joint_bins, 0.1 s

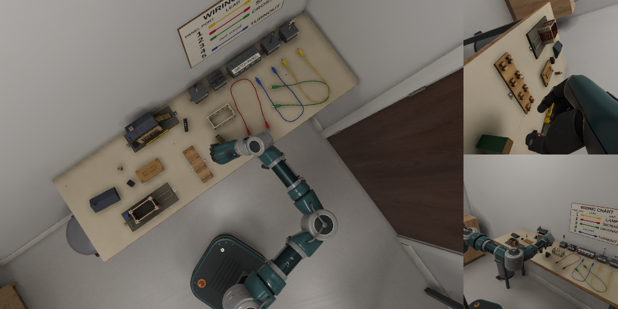R joints 112 109 -114 88 129 -63 -114, 397 -544 98, 53 -13 -84, 32 95 5, 21, tips 15 22 125, 15 72 126, 7 44 74, -10 40 66, -21 39 59. Torso joints 629. Base. Camera 276 -451 1277, 6 -9 -99, -84 -54 0

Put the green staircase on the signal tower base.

129 127 126 121 131 125 121 55 128 128 128 128 128 128 128 128 128 128 128 128 128 128 128 128 128 128 128
